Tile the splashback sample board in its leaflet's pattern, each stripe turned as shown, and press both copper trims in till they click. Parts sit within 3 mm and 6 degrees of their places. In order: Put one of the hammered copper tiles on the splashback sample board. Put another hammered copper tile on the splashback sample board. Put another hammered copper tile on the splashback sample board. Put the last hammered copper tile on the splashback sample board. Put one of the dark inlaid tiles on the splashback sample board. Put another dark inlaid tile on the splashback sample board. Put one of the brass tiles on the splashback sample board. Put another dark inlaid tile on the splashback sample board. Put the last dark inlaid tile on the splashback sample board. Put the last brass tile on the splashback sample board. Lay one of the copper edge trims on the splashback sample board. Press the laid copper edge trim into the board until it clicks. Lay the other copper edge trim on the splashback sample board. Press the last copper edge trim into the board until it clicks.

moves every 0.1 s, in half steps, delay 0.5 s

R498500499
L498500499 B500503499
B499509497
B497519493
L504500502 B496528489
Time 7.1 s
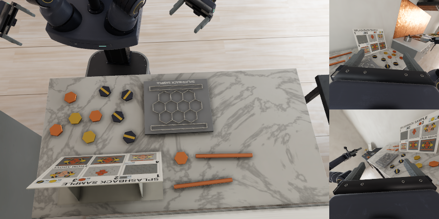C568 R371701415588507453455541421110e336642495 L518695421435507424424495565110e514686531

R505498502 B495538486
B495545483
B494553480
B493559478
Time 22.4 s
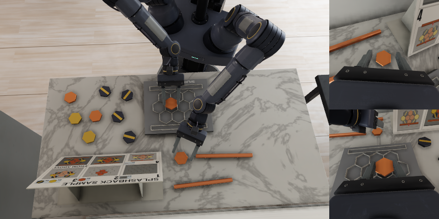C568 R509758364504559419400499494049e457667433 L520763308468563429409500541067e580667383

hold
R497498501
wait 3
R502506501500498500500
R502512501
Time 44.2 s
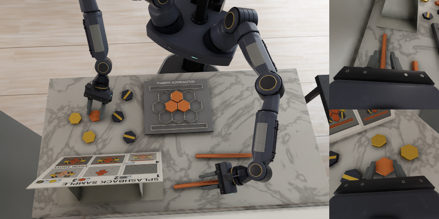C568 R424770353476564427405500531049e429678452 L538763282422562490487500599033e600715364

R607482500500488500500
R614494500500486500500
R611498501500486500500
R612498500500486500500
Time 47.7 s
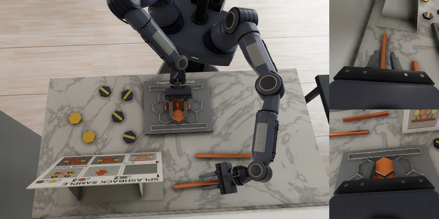C568 R517765352505564423400500494049e466672424 L538763282422562490487500599033e600715364

hold
R499486502
R497472501
R486458498500502500500
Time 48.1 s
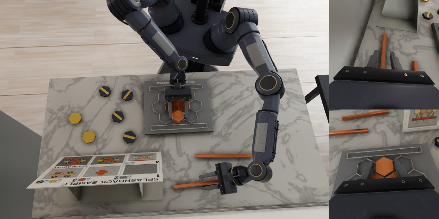C568 R517766352505564423400500494059e466673424 L538763282422562490487500599033e600715364

R467454490500506500508
R442464478500510500500
R421478471500514500500
R409490468498516499500
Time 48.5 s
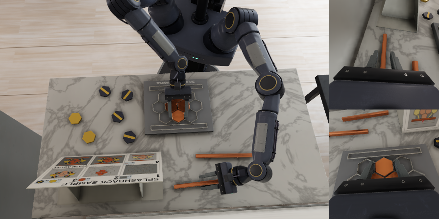C568 R517764352504564423400500494059e466672424 L538763282422562490487500599033e600715364

R404494466498516499500
R405498466498516499500
R404498466499516502500
R405500466499516502500
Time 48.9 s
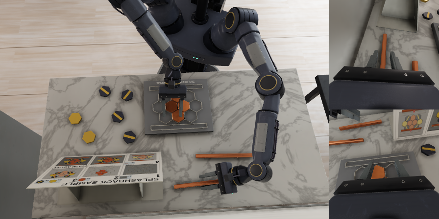C568 R508757349500564423400500500060e464666430 L538762282422562490487500599033e600715364

R407502467498516499500
R415510471498514499500
R427518476499512502500
R450526484499508502500
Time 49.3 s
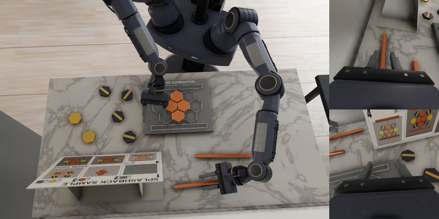C568 R488756341491564423401500512067e458667433 L538763282422562490487500599033e600715364

R473532492498504499500
R489520500498502499500
R497506501
hold
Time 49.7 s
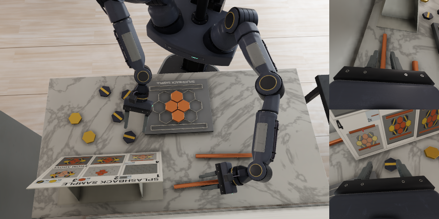C568 R469758333483563424402500522067e454670433 L538763282422562490487500599033e600715364

hold
R497516497
R497534492
R497538492
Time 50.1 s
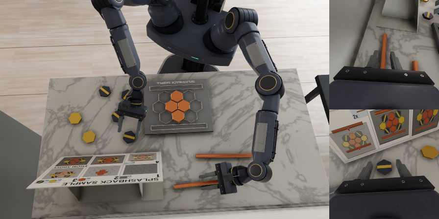C568 R464763331481563425403500525067e451675430 L538763282422562490487500599033e600715364

R498526495500500500474
R498514499
hold
R501500503
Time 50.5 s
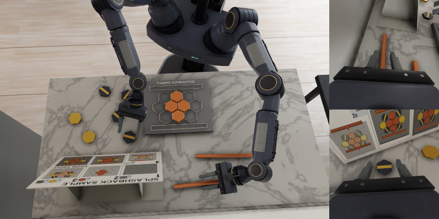C568 R464765330480563425403500525067e451676430 L538762282422562490487500599033e600715364

hold
R501500503
hold
hold
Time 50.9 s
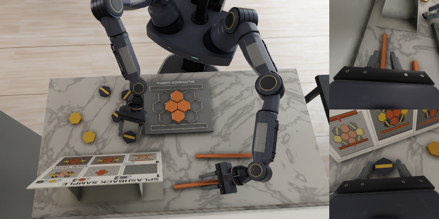C568 R463771329480563425403500525060e450681426 L538763282422562490487500599033e600715364

R499488502
R501472503
R505446504500492500500
R512430508500484500500
R527434512500474500500
R546450519500464500500
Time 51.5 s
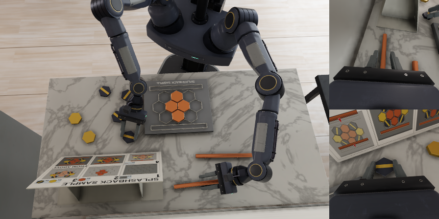C568 R463771329480563425403500525049e450681426 L538763282422562490487500599033e600715364

R560468522500462500500
R566478525498460499500
R569488527498460499500
R568494528500460500500
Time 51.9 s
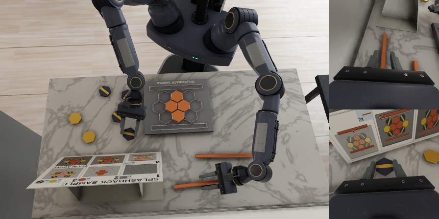C568 R466759330487563424401500517049e451674431 L538763282422562490487500599033e600715364

R569496527500462500500
R569498527500460500500
R568500528501460498500
R568500528501460498500
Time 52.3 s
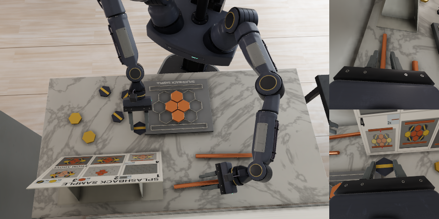C568 R478753334509563423401500489049e451668437 L538763282422562490487500599033e600715364

R570498529500462500500
R569498527500462500500
R568498528500460500500
R567500528500460500500
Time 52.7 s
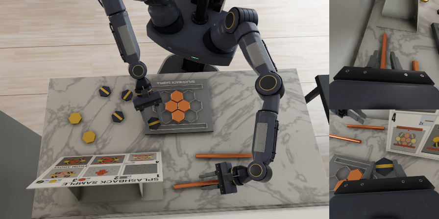C568 R494753340531563429408500460049e451667438 L538763282422562490487500599033e600715364

R570502529500460500500
R570506529500462500500
R570514529500464500500e509524469
R563524526499470497500e507532466
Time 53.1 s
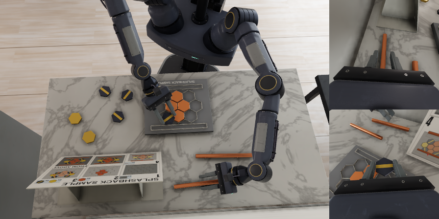C568 R509753345550563440423500436049e454666436 L538763282422562490487500599033e600715364

R546538520499480497500e503536469
R523540512e496534474
R508526506500500500490e494522484
R501508503500500500500
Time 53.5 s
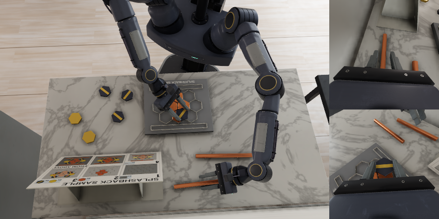C568 R522754350563563455442500418049e459667432 L538763282422562490487500599033e600715364

hold
hold
R498498504
hold
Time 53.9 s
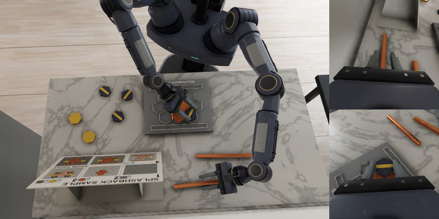C568 R532762354570563465455500411049e459674426 L538762282422562490487500599033e600715364

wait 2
R499504502
R500510500
R500514500
R499512502
R500508504
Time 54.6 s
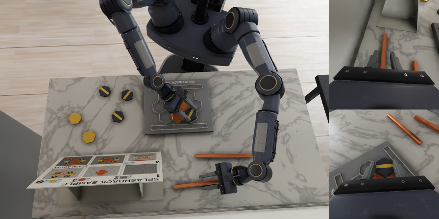C568 R532762354570563465455500411049e459675425 L538763282422562490487500599033e600715364

R500506504500500500510
hold
hold
hold
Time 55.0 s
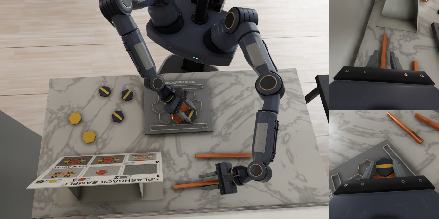C568 R532764354570563465455500411049e458676424 L538763282422562490487500599033e600715364

hold
hold
R499486502
R497470503500500500508
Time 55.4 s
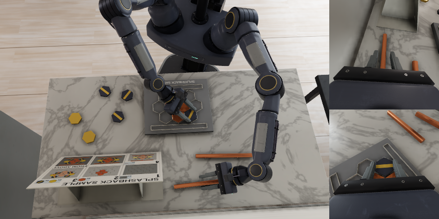C568 R532766354570563465455500411054e458678424 L538763282422562490487500599033e600715364

R483456503500502500500
R465452504500508500500
R436458502500516500500
R411474504500522500500
R397488504500526500500
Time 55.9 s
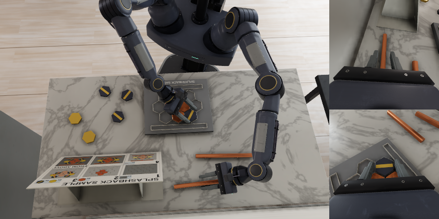C568 R532765354570563465455500411059e458677424 L538763282422562490487500599033e600715364

R391496504500528500500
R394498503500528500500
R394498503499528502500
R393498505502528501500
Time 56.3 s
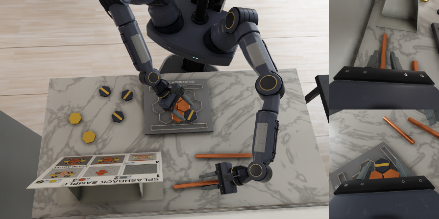C568 R525756354567563461450500413067e457669431 L538763282422562490487500599033e600715364

R391500504502528501500
R394500503500530500500
R391500504499530502500
R393500505499528502500
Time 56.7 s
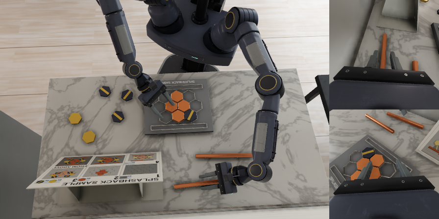C568 R505755354560563450436500423067e448667441 L538763282422562490487500599033e600715364

R395504504500528500500
R402512504500526500500
R418518503502520501500
R444530503502512501500
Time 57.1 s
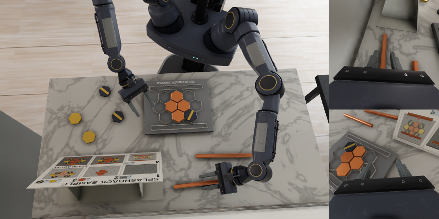C568 R480755354546564438419501441067e442665449 L538763282422562490487500599033e600715364

R471536502500506500500
R488524503
R497506503
hold
